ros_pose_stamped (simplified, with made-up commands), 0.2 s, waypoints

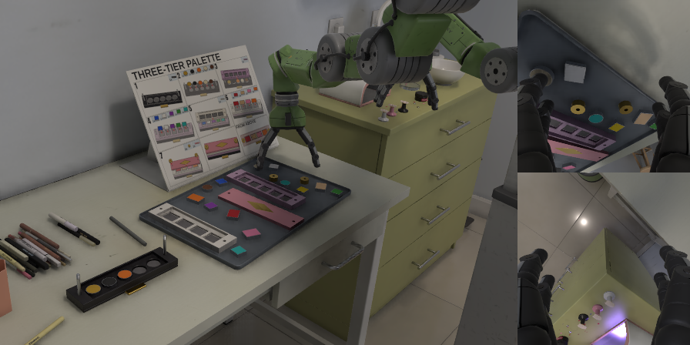R 436 -260 183, 0 0 -100, 60 80 0, 126, tips 18 -74 147, 18 74 147, -18 74 147, -18 -74 147. L 541 48 36, -21 5 -98, -59 -80 9, 126, tips 18 73 147, 18 -74 146, -18 -73 147, -18 73 147. Base. Camera -503 1012 695, 69 -57 -44, -61 -79 6
right_pose: {position: {x: 0.4357, y: -0.2599, z: 0.1831}, orientation: {x: -0.317, y: -0.948, z: -0.002, w: 0.001}}
right_gripper: {position: 0.1261}
right_thumb: {thumb_x: 0.0184, thumb_y: -0.0738, thumb_z: 0.1467}
right_index: {index_x: 0.0184, index_y: 0.0737, index_z: 0.1467}
right_middle: {middle_x: -0.0184, middle_y: 0.0737, middle_z: 0.1467}
right_ring: {ring_x: -0.0184, ring_y: -0.0737, ring_z: 0.1467}
left_pose: {position: {x: 0.5412, y: 0.0477, z: 0.0361}, orientation: {x: 0.942, y: -0.316, z: -0.110, w: 0.011}}
left_gripper: {position: 0.1261}
left_thumb: {thumb_x: 0.0184, thumb_y: 0.0729, thumb_z: 0.1467}
left_index: {index_x: 0.0184, index_y: -0.0736, index_z: 0.1465}
left_middle: {middle_x: -0.0184, middle_y: -0.0732, middle_z: 0.1470}
left_ring: {ring_x: -0.0184, ring_y: 0.0730, ring_z: 0.1469}
base: {forward: 0.0000, left: 0.0000, turn_left: 0.000}

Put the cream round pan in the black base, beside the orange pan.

right_pose: {position: {x: 0.4360, y: -0.2598, z: 0.1830}, orientation: {x: -0.317, y: -0.948, z: -0.002, w: 0.001}}
left_pose: {position: {x: 0.5410, y: 0.0493, z: 0.0491}, orientation: {x: 0.945, y: -0.309, z: -0.111, w: 0.016}}
left_gripper: {position: 0.1089}
left_thumb: {thumb_x: 0.0184, thumb_y: 0.0609, thumb_z: 0.1467}
left_index: {index_x: 0.0184, index_y: -0.0606, index_z: 0.1465}
left_middle: {middle_x: -0.0184, middle_y: -0.0622, middle_z: 0.1470}
left_ring: {ring_x: -0.0184, ring_y: 0.0620, ring_z: 0.1469}
